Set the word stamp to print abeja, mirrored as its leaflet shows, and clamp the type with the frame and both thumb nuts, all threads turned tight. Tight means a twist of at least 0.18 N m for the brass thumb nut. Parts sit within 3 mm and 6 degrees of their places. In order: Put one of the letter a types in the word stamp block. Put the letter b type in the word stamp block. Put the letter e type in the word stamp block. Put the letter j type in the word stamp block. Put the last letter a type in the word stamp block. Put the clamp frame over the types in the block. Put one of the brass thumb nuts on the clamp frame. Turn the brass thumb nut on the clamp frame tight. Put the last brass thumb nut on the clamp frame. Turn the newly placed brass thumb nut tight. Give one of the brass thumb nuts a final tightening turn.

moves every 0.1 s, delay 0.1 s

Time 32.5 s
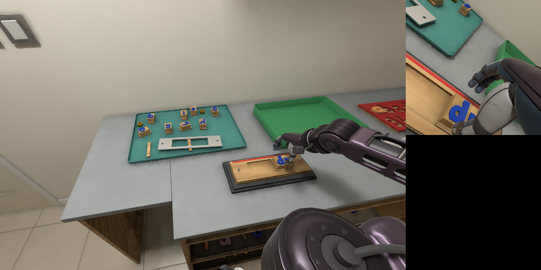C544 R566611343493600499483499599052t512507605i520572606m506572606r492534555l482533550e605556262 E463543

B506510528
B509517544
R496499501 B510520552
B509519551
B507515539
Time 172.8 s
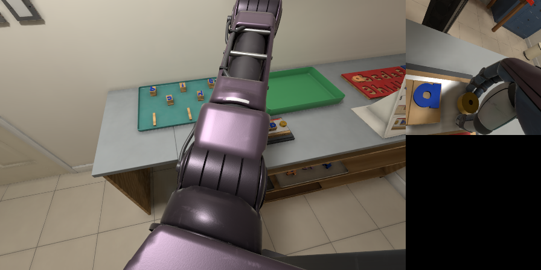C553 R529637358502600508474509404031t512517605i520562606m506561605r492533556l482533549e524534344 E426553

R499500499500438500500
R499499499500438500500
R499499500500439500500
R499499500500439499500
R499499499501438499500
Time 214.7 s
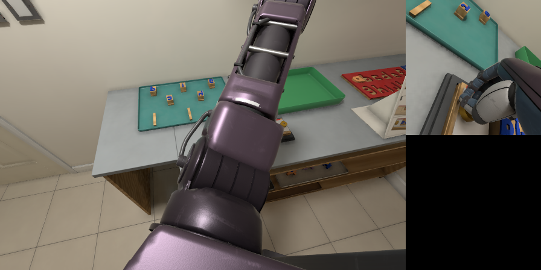C553 R528637358500600503499497600005t523539599i520555605m505558605r491534551l482533547e535529339 E426553

Rt485465504m500502500r500500502
Rt483462503
Rt481459502m500499500
Rt479459500
R503501497500499500500t486479498
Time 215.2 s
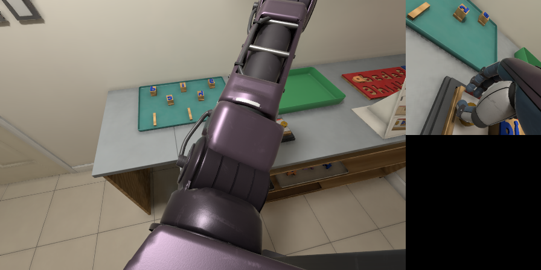C553 R528637357500600502499498600034t516516604i520562605m505563605r491534555l482533550e535528338 E426553

Rt504510501
Rt509518503
R498500500t509518502
Rm500501500
R499500500500498500500t503508499i499494499m500494498r500500499l500500499
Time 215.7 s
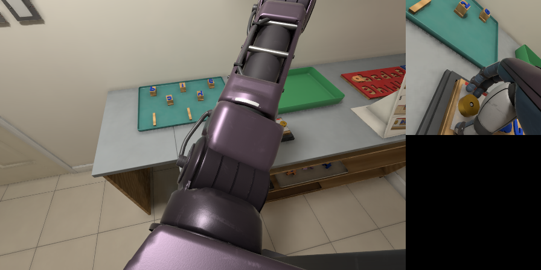C553 R528638357500600502499498600041t509509605i520562605m505562605r491534555l482533550e534529339 E426553

R499500500500492500500t504523496i498486497m499486496r500500498l500500498
R499499501501482500500t505536489i498481494m499481493r500500497e506500497
R500499501501467500500t504534490i498486495m499485494l501500498
R501498500501453501500t502530493i499489497m500488496r500500498l501500498
R501498499501446500500t498495501i501510502m501508502r500500502l500500501
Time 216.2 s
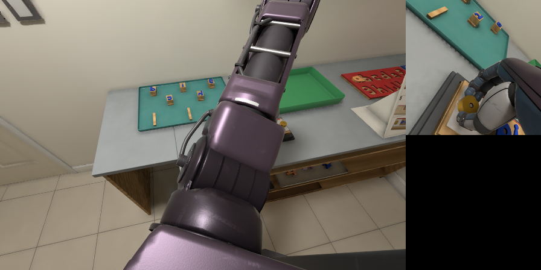C553 R528638357500600502474498597019t515522603i519553603m504554603r491534553l482533548e536529338 E426553

R501499499500445500500t494494501i501511502m501510502r500500502l500500502
R501499499500461499500t490493501i501511502m502511502
R500500498500482499500i500503501m501504501r500500502l500500502
Rt499500500i500498500m500499500l500500501
Rt501501500m500497500
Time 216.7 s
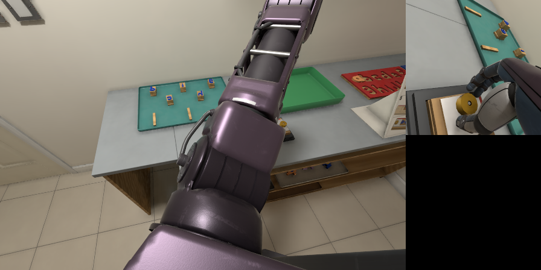C553 R529637357498600502417498555036t511516605i520564606m505564606r492534555l482533549e537530338 E426553

Rt502502500
Rt501511500i500494500m500489500
R500500499t501511500m500494500
R500501499499501500500t501505500i500494500m500494500
R500501499499502500500t501500500i500496500m500499499
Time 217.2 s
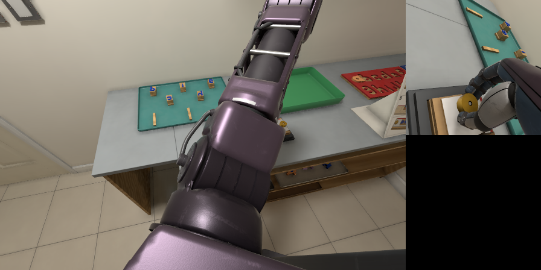C553 R529637357498600502417498555023t512522605i520558606m505557606r492534556l482533550e537530338 E426553

R500501499500506500500t502515495i499492497m500490496r500500499l500500499
R500501499500512500500t503529489i498486495m499484493r500500497l500500498
R500501499500516500500t505538481i497481492m499479490l501500498
R499500499500518500500t506536482l501500498
R499500499500518500500m498479490r500500498l501501498
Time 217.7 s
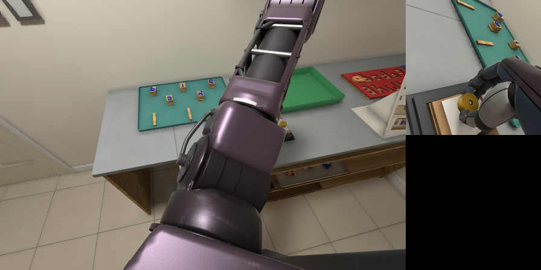C553 R529637357498600501425498567019t510524604i521555605m506557606r492534553l482533548e538529338 E426553

R499500499500518500500r500500498
R500500499500518499500t510535482i496483494m496478490r500500498l500500498
R500500500500518499500
R501500500500519500500t514533484i496485495m498479491r500500498l500500498
R501500500500519500500t516531485i496487495m497481492r500500498
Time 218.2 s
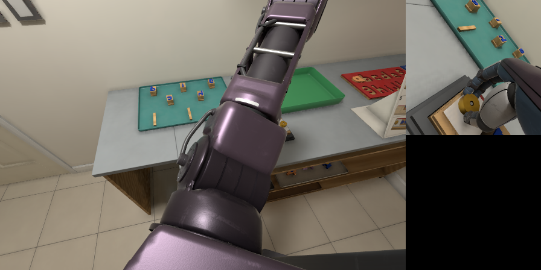C553 R529637357499600501450498586017t505525604i522553605m507557606r492533551l482533546e539528337 E426553

R501500500500518500500t518529487i496488495m496482492r500501498l500501498
R501500500500518500500t519527489i497489496m496483493
R499500499500515500500t519525490m499485494r500501499
Rt519526489i497485495r500501499l500501499
Rm501488495
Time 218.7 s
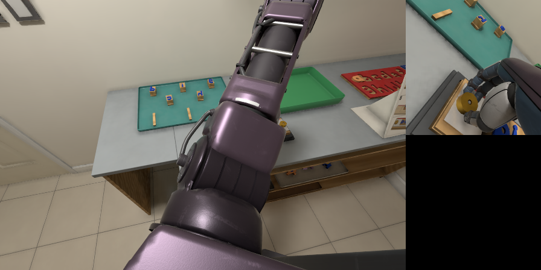C553 R529638357499600502477498597016t505526603i522556605m504554605r492534548l482534543e537528338 E426553

Rt515525489i496483494m500493497
hold
Rt512519493i497487496m500495498r500501500
Rt504506499i499495499m500498500
Rt500499500i501501500m500501500r500499500
Rt501497500i500503500m500503500r500499500
Rt502495500i500505500m500505500
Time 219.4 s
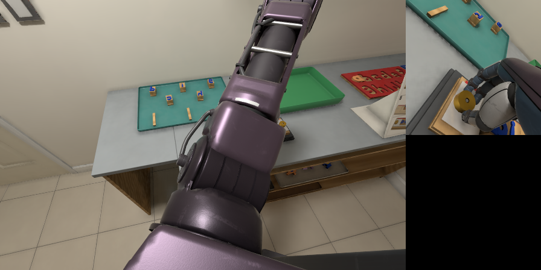C553 R529638357500600502480498598017t508525604i522558606m504552605r492535547l482535543e536528338 E426553

R497500499500500500500t504489500i499509499m501511500r500500503l500499503
Rt505489500i499507499m501512500r500499503
Rt505490500i499502500m501509500r499501504l500498505
R499499499t504494500i499498500m501502500r500499504l500500503
R499494499r500499504
